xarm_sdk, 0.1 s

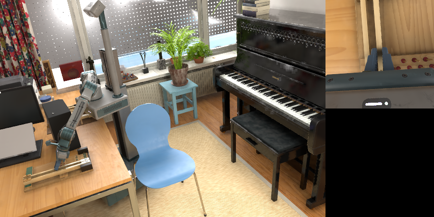R 590 494 63, 49 -16 -86, -32 -95 0, 10. Base. Camera 873 2016 1039, -53 -72 -44, -77 63 -12
arm.set_servo_cartesian([589.9, 494.3, 63.3, -179.9, -30.9, -18.6])
arm.set_gripper_position(80)
base.move(0.0, 0.0, 0.0)

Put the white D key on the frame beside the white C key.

arm.set_servo_cartesian([589.9, 494.5, 59.6, -179.9, -30.9, -18.5])
arm.set_gripper_position(0)
